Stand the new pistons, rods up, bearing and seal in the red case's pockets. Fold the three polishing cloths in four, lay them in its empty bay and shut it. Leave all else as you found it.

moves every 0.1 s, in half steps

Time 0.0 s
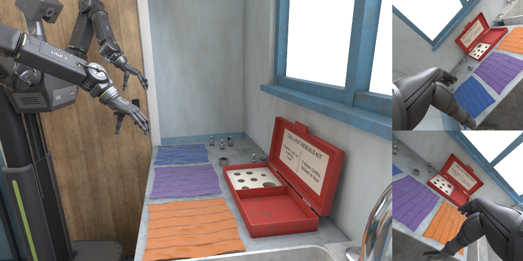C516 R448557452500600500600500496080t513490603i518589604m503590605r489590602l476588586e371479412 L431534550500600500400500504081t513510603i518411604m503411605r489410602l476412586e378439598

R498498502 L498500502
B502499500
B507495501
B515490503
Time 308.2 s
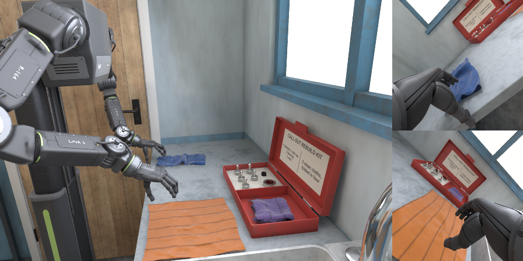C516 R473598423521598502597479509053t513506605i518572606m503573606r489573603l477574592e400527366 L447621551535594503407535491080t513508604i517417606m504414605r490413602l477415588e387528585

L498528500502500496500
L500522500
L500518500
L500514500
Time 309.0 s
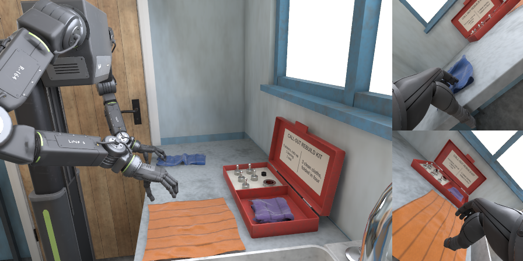C516 R473598423521598502597479509053t513506605i518572606m503573606r489573603l477574592e400527366 L447627551537593504407537491080t513508604i517417606m504414605r490413602l477415588e388532580

L500510500
hold
hold
hold
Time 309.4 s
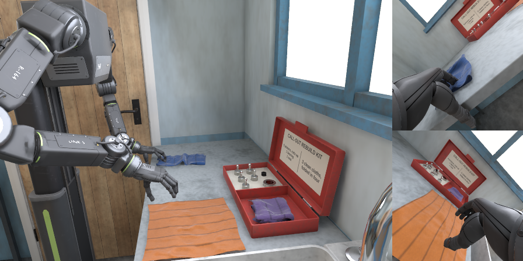C516 R473598423521598502597479509053t513506605i518572606m503573606r489573603l477574592e400527366 L447629551537593504408537491080t513508604i517416606m504414605r490413602l477415588e388533580

Li500496499
hold
Li500496499
Li500499499
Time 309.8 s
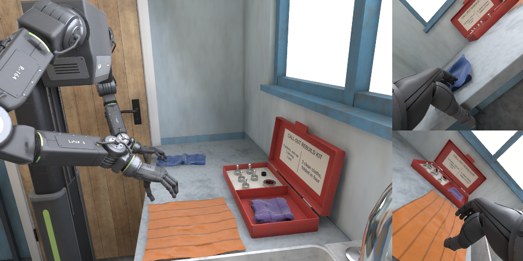C516 R473598423521598502597479509053t513506605i518572606m503573606r489573603l477574592e400527366 L447629551537593504407537491081t513508604i517412605m504414605r490413602l477415588e388533580

Li500501500
L500500500
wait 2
Li500498499
Lt500498500i500500499m500502500r500502500l500501500
Lt500495501r500505500l500503502
L498500500t500488502i500503501m500504500r500505500
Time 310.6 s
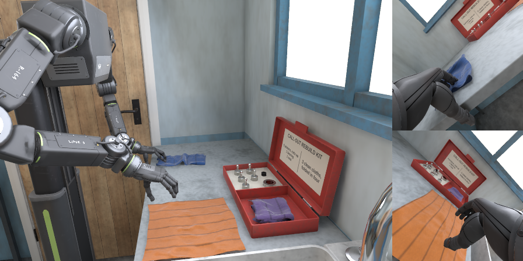C516 R473598423521598502597479509053t513506605i518572606m503573606r489573603l477574592e400527366 L447629551537593504408537491076t513504605i517416606m504415605r490417602l477418589e388533580

L496500500500500500500t500498500i500502500r500502500l500499500
L494500500t500499499i500502499m500505500r500502500l500501500
L494500498t500504499
L494498498m500505500r500504500l500502501
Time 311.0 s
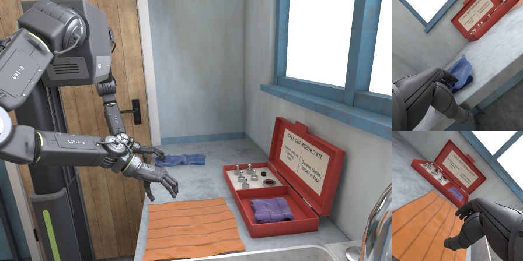C516 R473598423521598502597479509053t513506605i518572606m503573606r489573603l477574592e400527366 L446628551537593504408537491072t513502605i517417605m504418605r490419602l477421590e388533580

L494498498t500503500i500505500
L494498500t500491501i500504501m500502500r500504500l500501500
L494498500t501478501i500509502m500504501
L494498500t500497499i500505500m500505500r500504500l500503501
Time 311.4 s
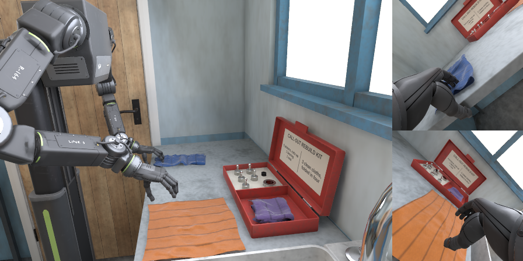C516 R473598423521598502597479509053t513506605i518572606m503573606r489573603l477574592e400527366 L445628551537593504408537491058t513493606i517422606m504422605r490424602l477423591e387532580

L494498498t500504499i500503499m500505500
L494498498t500508499m500505500r500505500l500504501
Lt500505500i500505500m500505500r500503500
L494498500t500492500i500504500m500502500r500503500l500503500
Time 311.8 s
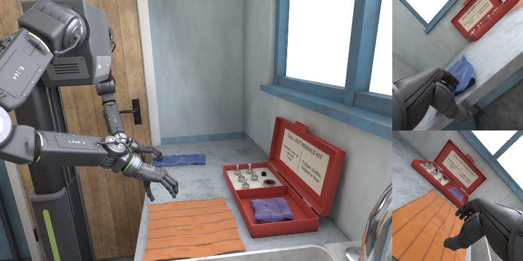C516 R473598423521598502597479509053t513506605i518572606m503573606r489573603l477574592e400527366 L444628551537593504408537491061t513500605i517427605m504426605r490429602l477427592e387532580

L494498500t501479499i500509500m500504499
L494498500t500497500i500504500m500505500r500505500l500504500
L496498500t500499499i500505500m500505500
L496498498t499502500i500505500m500504501r500505500l500505500
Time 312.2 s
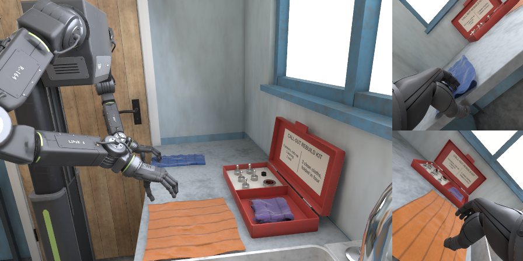C516 R473598423521598502597479509053t513506605i518572606m503573606r489573603l477574592e400527366 L443627551537593504408537491047t513490604i517432605m504431605r490433602l477431592e386532580

L494498498t500501500i500505500m500505500
L494498498i500505500m500505500r500504500l500504500
L494498500t500501500i500505500m500505500
L494498500i500505500m500505500r500504500l500504500
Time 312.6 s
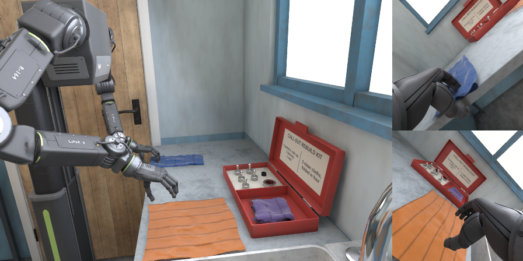C516 R473598423521598502597479509053t513506605i518572606m503573606r489573603l477574592e400527366 L443627551537593504408537491042t513491605i517437605m504435605r490438602l477436592e386531581

L494498500i500505500m500505500r500503500
L494498500i500505500m500505500r500505500l500504500
L494498500i500505500m500505500l500503500
Lt500496500i500502500m500501500r500503500l500503500
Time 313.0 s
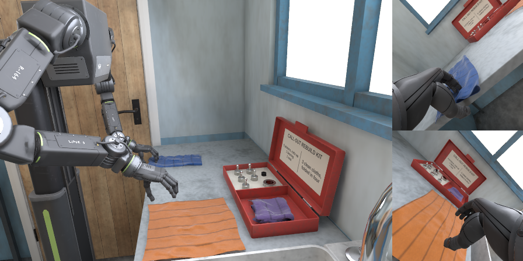C516 R473598423521598502597479509053t513506605i518572606m503573606r489573603l477574592e400527366 L442626551537593504408537491038t513491605i517442606m504440605r490443602l477440592e385531581

L496500500t501485499i500506499m500503499r500503500l500504500
Lt500497500i500502500m500503500r499500500l500501500
Lt500496500r500499500l500499500
Lt500497500i500502500m499500500r500500501l499500500
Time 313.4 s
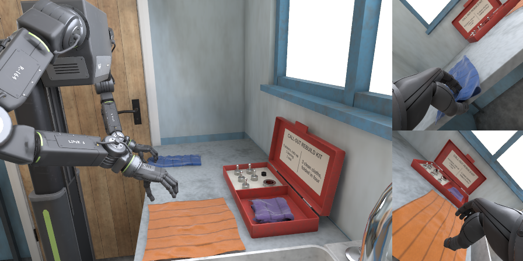C516 R473598423521598502597479509053t513506605i518572606m503573606r489573603l477574592e400527366 L441626551537593504408537491029t513483604i517443606m504441605r489443602l477442592e385530581

Lt501481496i500510498m500504499r500504500l500504500
Lt502470489i500517494m500508497r500505500l500505500
Lt502473489i500517494m500509497r500505500l501505500
L502502500t501485495i500511497m500505499r500504500l500504500
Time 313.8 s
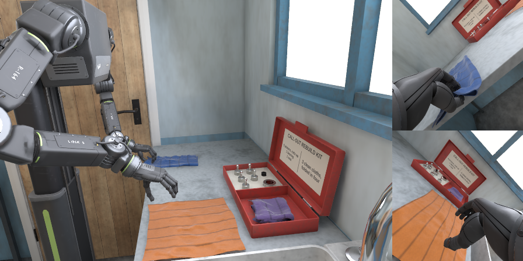C516 R473598423521598502597479509053t513506605i518572606m503573606r489573603l477574592e400527366 L440626550537593504408537491002t513466601i518453603m503449603r489449602l477447592e385530581

Lt501495499i500503500m500501501r500504500l500503500
Lt500500501r500503500l500503500
Lt500501501i500501501r500503500l500503500
Lt500503502i500500501m500499501
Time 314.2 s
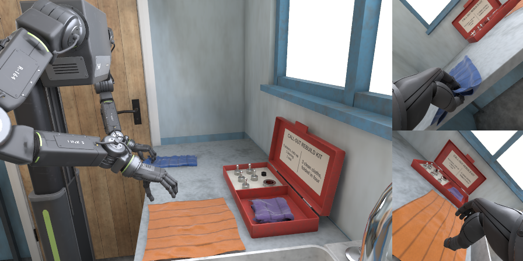C516 R473598423521598502597479509053t513506605i518572606m503573606r489573603l477574592e400527366 L440625550537593504408537491003t513467602i518454604m503449604r489453602l477451592e385530581

Lt500504502i500499501r500502500l500502500
Lt500504502
Lt500505502r500502500l500501500
hold
L502506502i500498501r500499500l500499500
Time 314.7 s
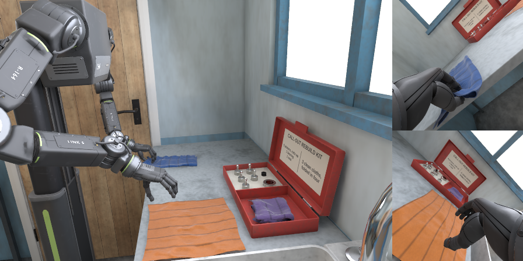C516 R473598423521598502597479509053t513506605i518572606m503573606r489573603l477574592e400527366 L440625550537593504408537491004t513468602i518453604m503449605r489455602l477453592e385530582

L498504500t500506502i500497501r500496500l500496500
L494504500i500495501m500499501r500493500l500494500
L492502498i500499501m500500501r500498500l500498500
L492500498i500504500m500504500r500506500l500505500
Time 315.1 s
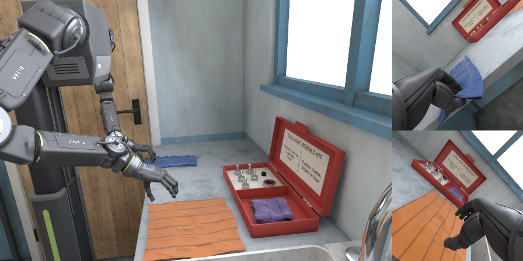C516 R473598423521598502597479509053t513506605i518572606m503573606r489573603l477574592e400527366 L439625550537593504408537491012t513473604i518450606m503447606r489450602l476449592e384530582

L492500498i500506500m500506500r500506500l500505500
L494500500i500507499m500506499r500506500l501506500
L494500500i500507499m500506499r500506500l501506500
Li500507498m500506499r500506500l500506500
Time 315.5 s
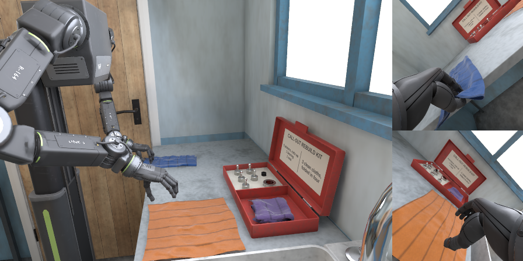C516 R473598423521598502597479509053t513506605i518572606m503573606r489573603l477574592e400527366 L438625550537593504408537491006t513473604i518456606m503453605r489459603l477457592e384529582

Li500507498m500505499
Lm500505500
Lm500505500
Lt500497500i499500500m500501500
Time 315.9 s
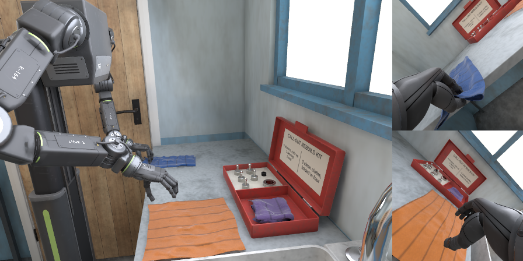C516 R473598423521598502597479509053t513506605i518572606m503573606r489573603l477574592e400527366 L438625550537593504408537491003t513474604i518461605m503457606r489462603l476460592e384529582

Lt501483495i499506497m501504497
Lt503472488i498513494m501508495
Lt505467483i498517491m501510495
hold
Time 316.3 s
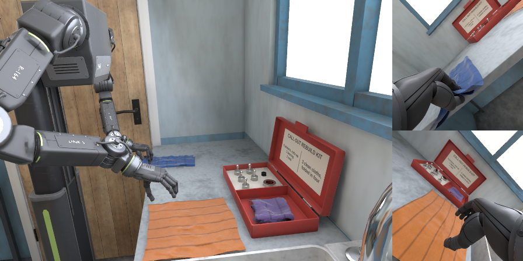C516 R473598423521598502597479509053t513506605i518572606m503573606r489573603l477574592e400527366 L438625550537593504408537491000t512468603i517459605m504458604r489462603l476460592e384529582

Lt505469483i498519490m500509496
hold
Lm501510496
Lt505469483i498521489
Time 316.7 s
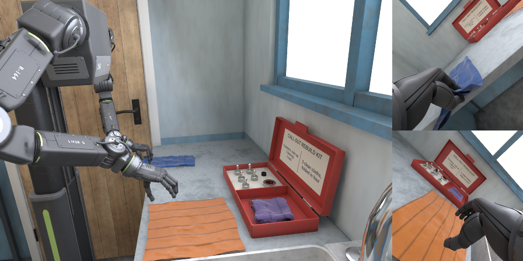C516 R473598423521598502597479509053t513506605i518572606m503573606r489573603l477574592e400527366 L438625550537593504408537491000t512468603i517459605m502460604r489462603l476460592e384529582

hold
Lm502509496
Lt505468482
L502500500
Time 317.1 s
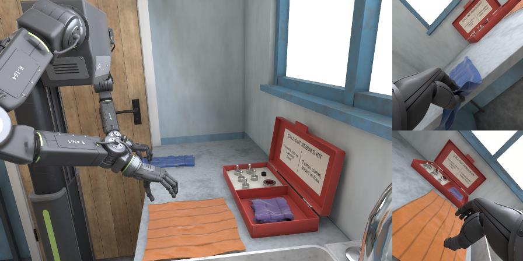C516 R473598423521598502597479509053t513506605i518572606m503573606r489573603l477574592e400527366 L438625550537593504408537491000t513468604i518459605m505460605r489462603l476460592e384529582

L504496500498500502500i497521489
L506490500498500504500
L508484500498500506500
L508480500498500506500
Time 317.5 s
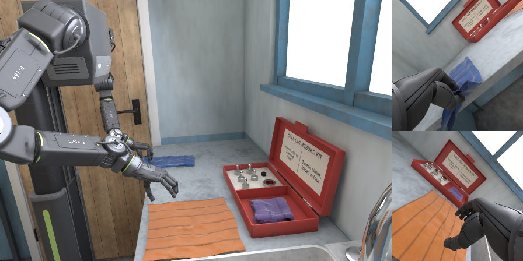C516 R473598423521598502597479509053t513506605i518572606m503573606r489573603l477574592e400527366 L439623550535594503407535491000t513468604i518460605m505460605r489462603l476460592e384528583

L508480500498500506500
L508480500498500506500
L508480502500500508500
L508478502500500508500
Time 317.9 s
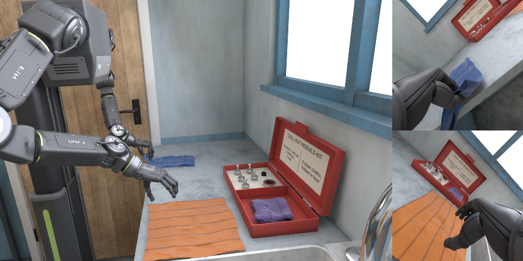C516 R473598423521598502597479509053t513506605i518572606m503573606r489573603l477574592e400527366 L440620550531595503405531491000t513468604i518460605m505460605r489462603l476460592e385525586

L510478501500500508500
L510478501498500508500
L512476501498500508500
L512476501498500508500
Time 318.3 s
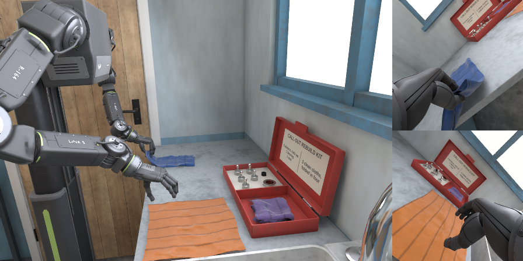C516 R473598423521598502597479509053t513506605i518572606m503573606r489573603l477574592e400527366 L442616550526597502404526490000t513468604i518459605m505460605r489462603l476460592e386522589

L510478499498500508500m499510494
L508482500
L504488500500500504500
L502494500
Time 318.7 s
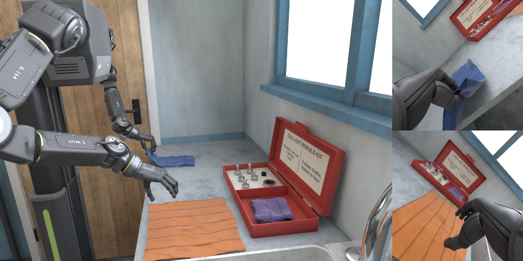C516 R473598423521598502597479509053t513506605i518572606m503573606r489573603l477574592e400527366 L443613551523597502403523490000t513467604i518459605m504460605r489462603l476460592e387519591

hold
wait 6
L502500500
hold
hold
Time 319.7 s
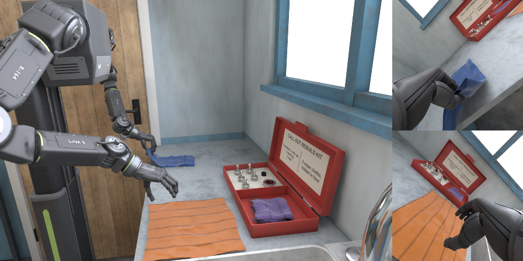C516 R473598423521598502597479509053t513506605i518572606m503573606r489573603l477574592e400527366 L443613551522597502403523490000t513467604i518459605m504460605r489462603l476460592e387519591

L500500500
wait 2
L508494502500500506500
L514488501499500512500
L522480501499500516500
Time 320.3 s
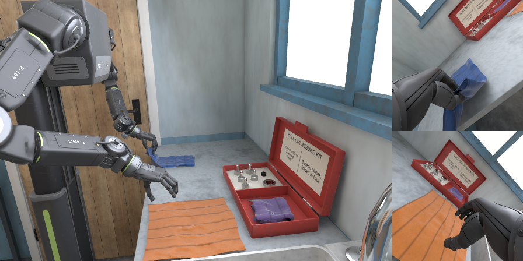C516 R473598423521598502597479509053t513506605i518572606m503573606r489573603l477574592e400527366 L444612551520598502402520490000t513467604i518459605m504460605r489462603l476460592e388518592

L524478501499502518500
L528476501497502520500
L528476501497502520500
L530478500497502522500
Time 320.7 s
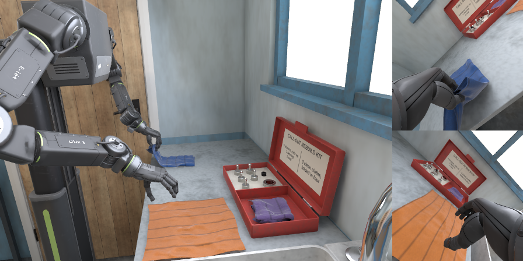C516 R473598423521598502597479509053t513506605i518572606m503573606r489573603l477574592e400527366 L449608551507600501401507491000t513467603i518459605m504460605r489462603l476460592e393515595

L530480500499502522500
L534482500497502524500
L536484500497502524500
L538486502497502526500
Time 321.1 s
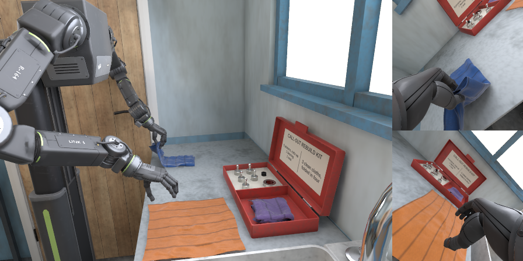C516 R473598423521598502597479509053t513506605i518572606m503573606r489573603l477574592e400527366 L454605551493600500401493492000t513467603i518459605m503460605r489462603l476460592e398513597

L540488500497502526500
L540490500497502526500
L542494500497502526500
L542496500497502524500
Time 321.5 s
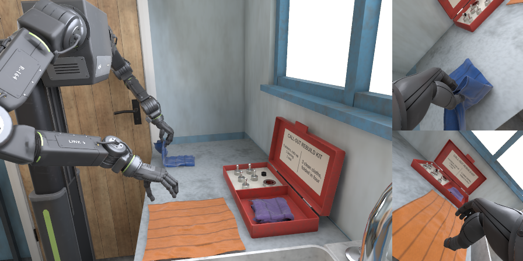C516 R473598423521598502597479509053t513506605i518572606m503573606r489573603l477574592e400527366 L461604551478597499403478494000t513467603i518459605m503460605r489462603l476460592e405513597

L540500500499502524500
L540502500499502524500
L540506500499502524500
L540508500497502522500
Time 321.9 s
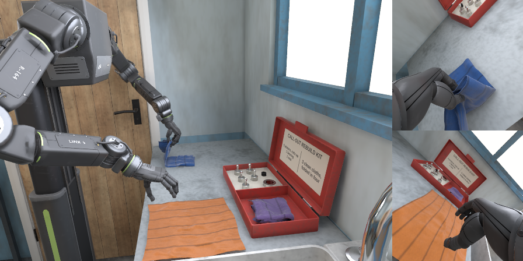C516 R473598423521598502597479509053t513506605i518572606m503573606r489573603l477574592e400527366 L468605551464593498407464495000t513466603i518459605m503460605r489462603l476460592e412517595

L538510500499502520500
L536510498499500518500
L530508498499500516500
L518504499
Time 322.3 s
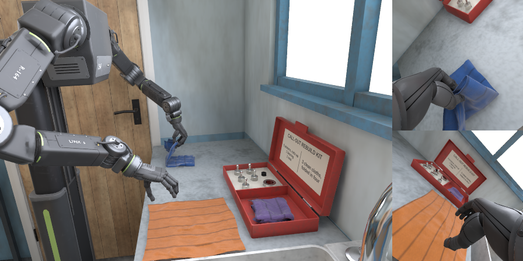C516 R473598423521598502597479509053t513506605i518572606m503573606r489573603l477574592e400527366 L473606551454589498411454496000t513466603i518459605m503460605r489462603l476460592e419521592

hold
hold
hold
hold
hold
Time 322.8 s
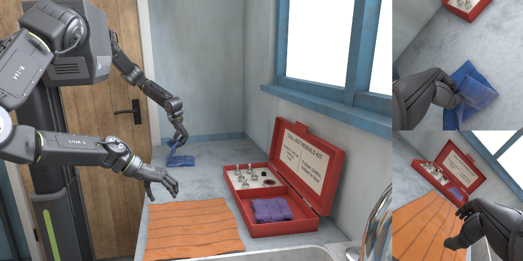C516 R473598423521598502597479509053t513506605i518572606m503573606r489573603l477574592e400527366 L474606551453588497412453496000t513466603i518459605m503460605r489462603l476460592e420521591

hold
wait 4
L504504498500504504500
L512508497500506508500
L520512497501510510500
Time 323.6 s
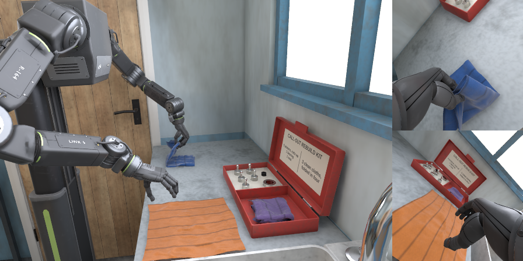C516 R473598423521598502597479509053t513506605i518572606m503573606r489573603l477574592e400527366 L475607551451587499413451498000t513466603i518459605m503460605r489462603l476460592e421522590

L526514497501510510500
L526516495501512512500
L526518495501512512500e541514476
L526518495501512512500
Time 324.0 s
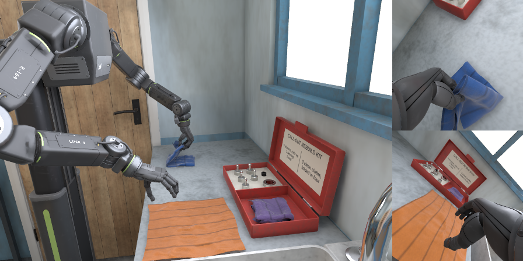C516 R473598423521598502597479509053t513506605i518572606m503573606r489573603l477574592e400527366 L479610550446584502416446503000t513466603i518458605m503460605r489462603l476460592e427525586

L526518497501510512500
L522518497501510510500
L520518497501510510500
L516520497501510510500
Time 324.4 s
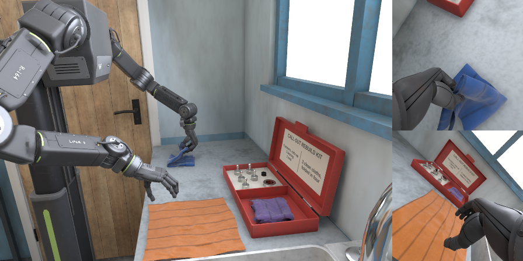C516 R473598423521598502597479509053t513506605i518572606m503573606r489573603l477574592e400527366 L483614550440579506421439508000t513466603i518458605m503460605r489462603l476460592e433527582

L516520495502510508500
L516520495502510508500
L514520495502510508500
L514520497500508508500
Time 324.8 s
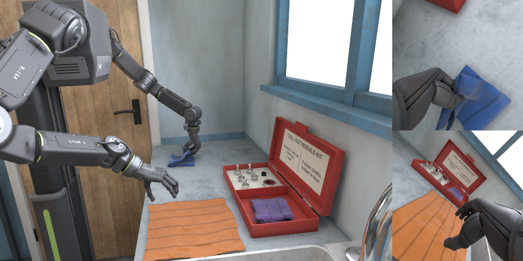C516 R473598423521598502597479509053t513506605i518572606m503573606r489573603l477574592e400527366 L486617549436576510425435512000t513466603i518458605m503460605r489462603l476460592e438530576

L512516497500508508500
L506510498
hold
hold
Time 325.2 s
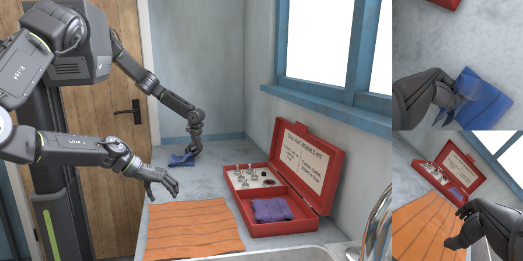C516 R473598423521598502597479509053t513506605i518572606m503573606r489573603l477574592e400527366 L487619549434574512427433514000t513466603i518458605m503460605r489462603l476460592e441531573

L500500500
hold
hold
hold
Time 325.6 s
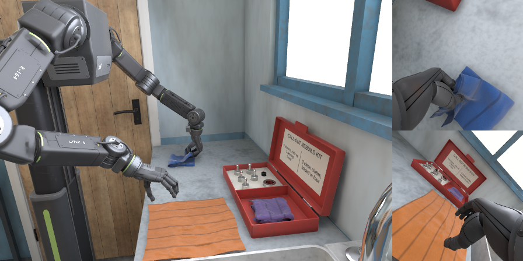C516 R473598423521598502597479509053t513506605i518572606m503573606r489573603l477574592e400527366 L488619549434574512427433514000t513466603i518458605m503460605r489462603l476460592e441531573

hold
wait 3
L498498500500500498500t504470483
L500498500500498496500t503479490i498513494m500504497r500495500l499496500
L500496500500496496500t501497498i499496500m500492500r499489501l499490501
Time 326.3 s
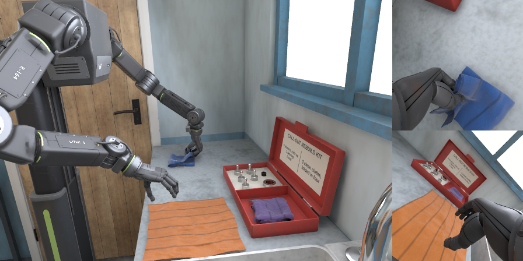C516 R473598423521598502597479509053t513506605i518572606m503573606r489573603l477574592e400527366 L488619549435575512426434514000t513466603i518458605m503460605r489461602l476459592e441531573

L502496500500496496500t500510501i500487500m500489500r500484500l499484501
L502496500500496496500t500514502i501490499m501485501r500489500l501488500
L502496500500496496500t500514502i500488499m501489500r501493499
L504496500t500506501i500494500m500494500r500495499l501496499
